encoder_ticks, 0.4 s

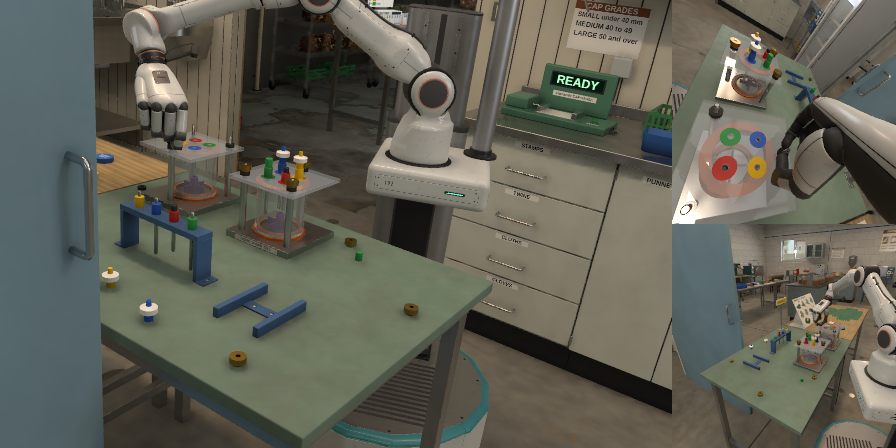R joints 75 50 63 -2 105 -155, 318 -560 145, -3 2 -100, 77 64 -1, 5, tips 24 46 154, 26 82 157, 9 64 89, -14 61 79, -31 60 72. Torso joints 540. Base. Camera 1745 91 611, -92 -16 -37, -21 97 11
2902,2611,2766,2030,3244,286,5,24,46,154,26,82,157,9,64,89,-14,61,79,-31,60,72,540,0,0,2048

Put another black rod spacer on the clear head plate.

2902,2611,2763,2029,3248,285,7,24,45,154,26,83,157,9,63,90,-14,62,79,-31,60,72,540,0,0,2048
